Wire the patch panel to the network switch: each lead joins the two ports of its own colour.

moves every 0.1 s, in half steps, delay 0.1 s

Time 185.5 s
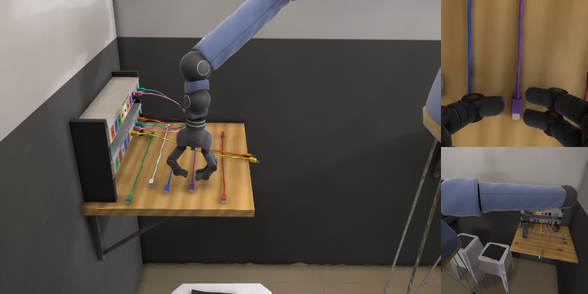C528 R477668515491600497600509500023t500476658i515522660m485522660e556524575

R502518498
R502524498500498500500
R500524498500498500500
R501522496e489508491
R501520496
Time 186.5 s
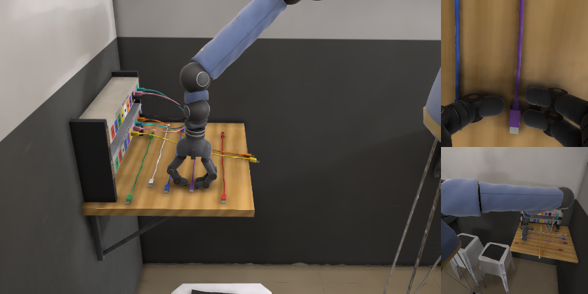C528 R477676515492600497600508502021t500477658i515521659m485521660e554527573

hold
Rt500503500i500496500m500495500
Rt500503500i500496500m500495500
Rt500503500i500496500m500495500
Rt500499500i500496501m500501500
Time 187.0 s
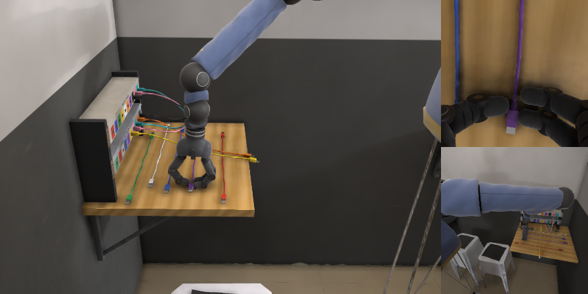C528 R477676515492600497600508502009t500482659i515515659m485514660e554527573

Rt500498500i500496501m500501500
Ri500496501
Ri500495500
Ri500495500
Ri500495500
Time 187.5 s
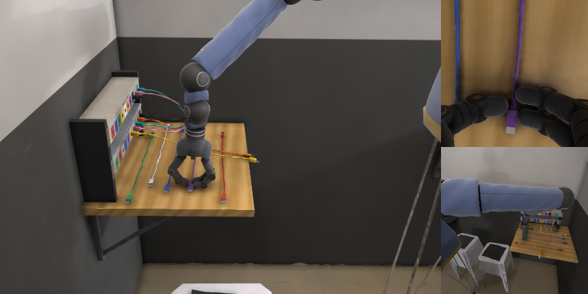C528 R477676515492600497600508502009t500480659i515509660m485515660e554527573

Ri500495500
Ri500495500
Rt500504499i500499499m500498499
Rt500507498i500498498m500496499
Rt500506498i500499498
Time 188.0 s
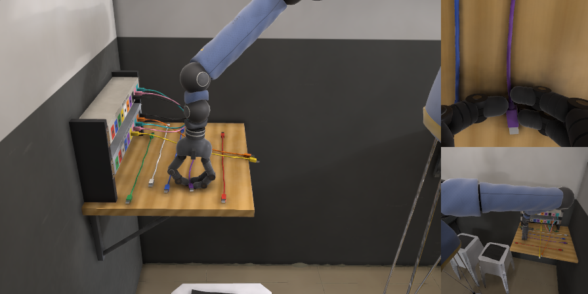C528 R477676515492600497600509502005t500482658i515505660m485515660e554527573

Ri500499499
hold
Ri500498499
hold
R502494498
R501480496
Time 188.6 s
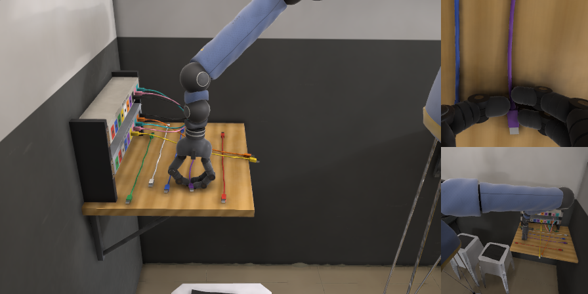C528 R477676515492600497600508502004t500483659i515505660m485515660e554527573

R501460492
R502436482
R504420467
R501404458t500504498
R500392452t500505498i500497499m500495498e494456503
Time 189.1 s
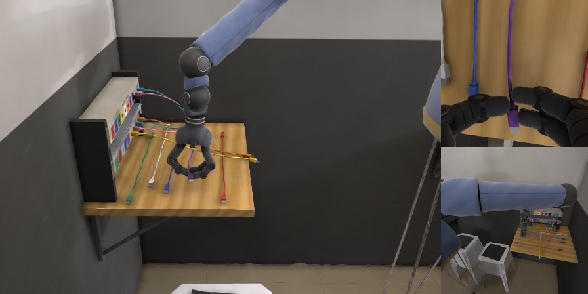C528 R477659509491600497600509502004t500483659i515505660m485515660e555521575

R500376452500502500500i500497498e494452501
R500362454500506500500t500506497i500496498m500494498e496448500
R497354460499514506500t500507496m500493497e511448511
R494350465496518513500t500507496i500495498e524450517
R487350477492524517500t500508496m500493497
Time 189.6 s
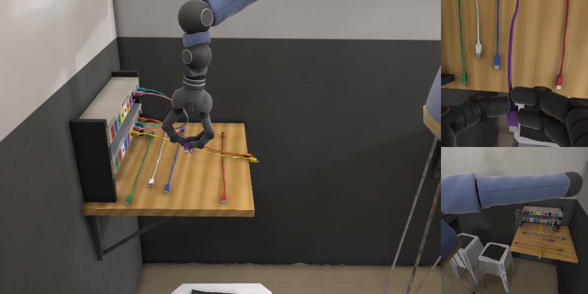C528 R476623499485599497599515493003t500483659i515504659m485514660e558507578

R479350491488528520500
R475358507486532520500e554464528
R470364520484536518500i500495497e558468529
R468382532482538514500e556478525
R469404544479540509500e553484522
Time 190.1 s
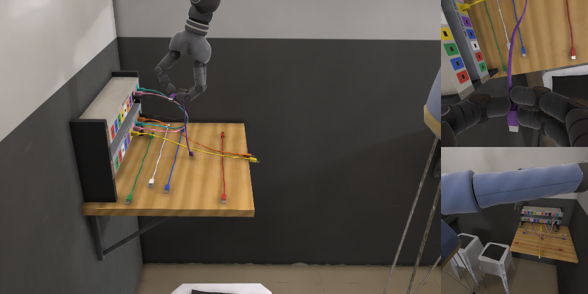C528 R468587502467594491588528461003t500484659i515504660m485514661e572498585

R475428556478544505500
R481442563478548503500
R492456563478550499500
R500464563479552496500
R517468554479554496500
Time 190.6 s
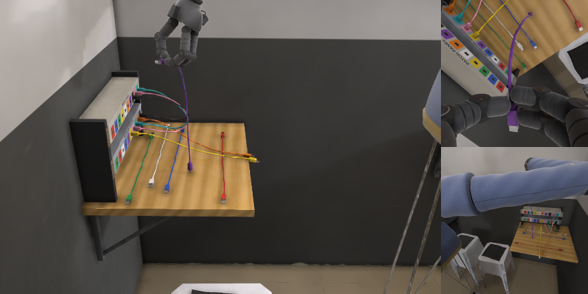C528 R463573518462592488562516423003t500484659i515504660m485514661e584497590

R534466544479554496500
R558466533479554494500e565502520
R575464519479552494500
R589466503479550494500
R600470494481548494500
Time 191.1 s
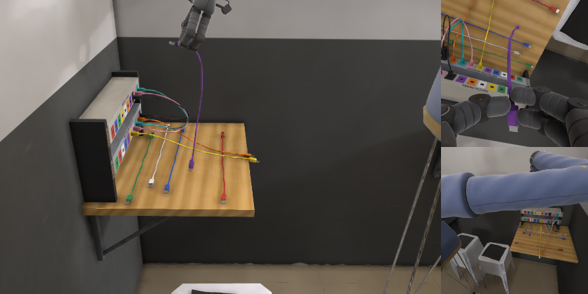C528 R479565527460591489517496402003t500484659i515504660m485514661e601498595

R606474491481546494500
R610482495483542494500
R607494505485536494500
R601504516485530496500
R586518524487526496500
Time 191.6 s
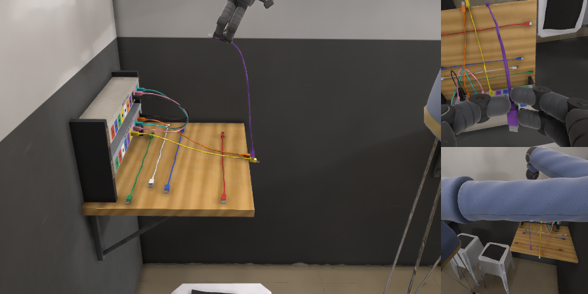C528 R507562528460591491480481404003t500484659i515504660m485514661e625503598

R566528530491520495500e588528497
R534534530496514497500t500507496i500496498e558522497
R503540526498508496500t500505498i500497499m500495498e532512496
R470544518500500496500t500504498i500498499e494500499
R445548511502496498500t500505498
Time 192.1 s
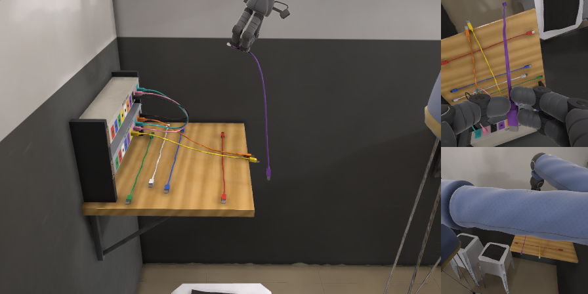C528 R512572535462592490469477408003t500484659i515504660m485514661e635507598

R422552507506494497500t500506497i500497498m500494498
R408556503507492495500i500496497m500494497
R389560501507490493500t500507496i500495497m500493497
R377564501507490491500t500508495
R370564504509488491500i500494497m500492496
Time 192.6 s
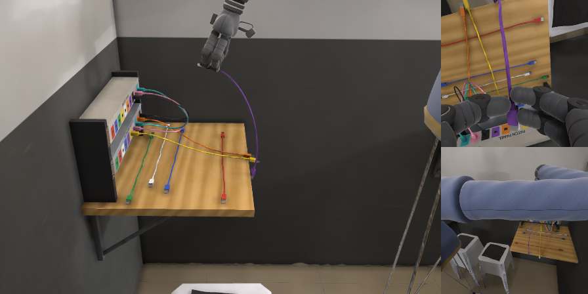C528 R486589538468595492475483405003t500484660i515504660m485514661e607503596

R368566506511488489500e351488464
R372566510511488489500e347490452
R379566513511488489500e357500447
R391578513510488487500e359514437
R401588514512488482500e356520429
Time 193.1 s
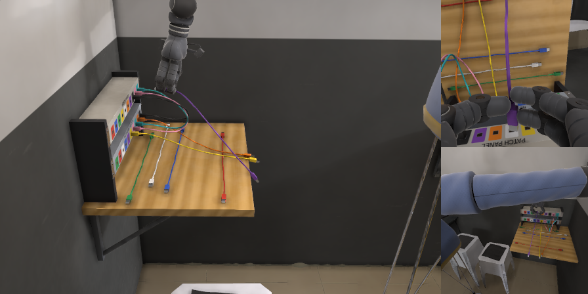C528 R453609541482598496485493401002t500484660i515504660m485514661e567502583

R417596514512488482500e365528420
R431596512510488485500e382536422
R451592510509490489500e409538431
R465586508507490493500
R479568507504492498500
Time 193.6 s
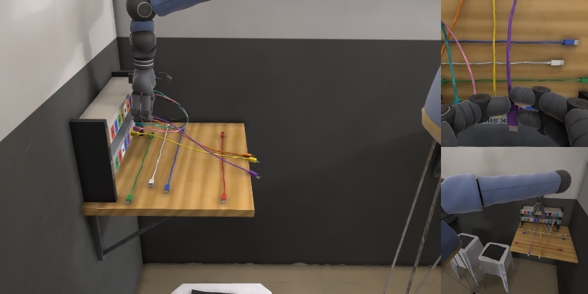C528 R435634546496600502494502400002t500484660i515504660m485514661e540510565

R492560503502492500500
R496546500502492502500
R500540496502494502500i500495497
R499530494500496502500t500506497i500497498m500494497
R500518496t500505498i500498499m500495498
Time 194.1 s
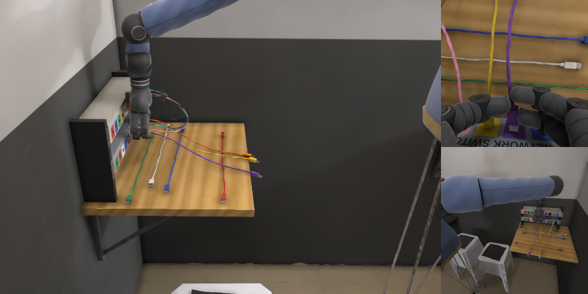C528 R433648546496600503500503400003t500484660i515504660m485514661e536517560

R502508498
Rt500505497
hold
hold
hold
hold
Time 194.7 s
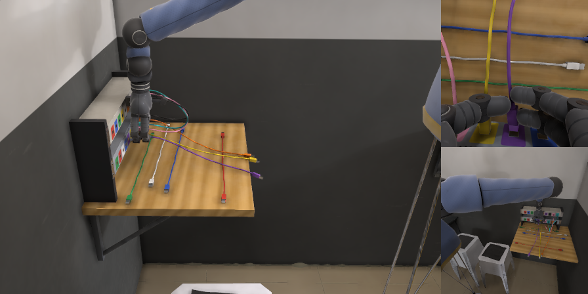C528 R433649546496600502500502400003t500484660i515504660m485514661e536518560

R503496496
hold
hold
hold
R502496498517496510500
R500496498531494520500
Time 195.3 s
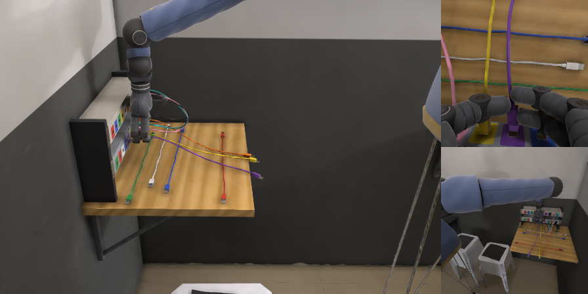C528 R433649546495600504500504400003t500484660i515504660m485514661e537518561

R499496494522496517500i500497498
R498496496509500507500
R496498500
R496498500500504500500
R498498496500510500500e484504486
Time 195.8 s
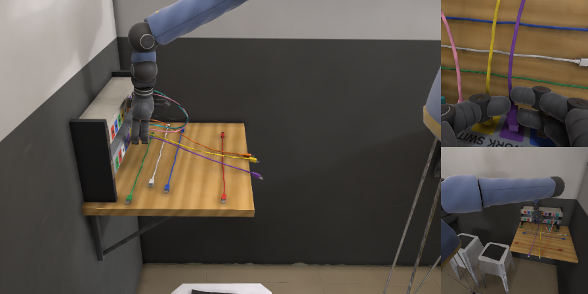C528 R432650547486598517501517402003t500484660i515504660m485514661e537517562

R497496490500516500500
R495494489500516500500t500506497m500494497
R495494489500512500500i500496498
Rt500507496m500493497
R498496496500502500500t500508495i500495497m500493496
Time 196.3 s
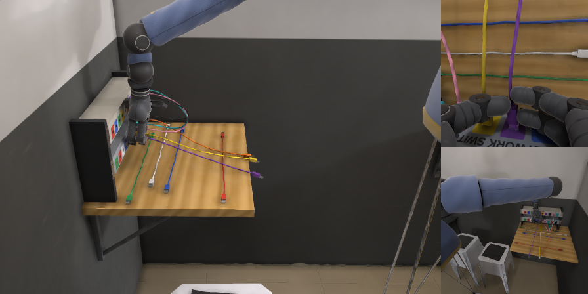C528 R431650545488598518490517402002t500484660i515504660m485514661e535518559

Rm500492496
Rt500509495i500494497
hold
hold
hold
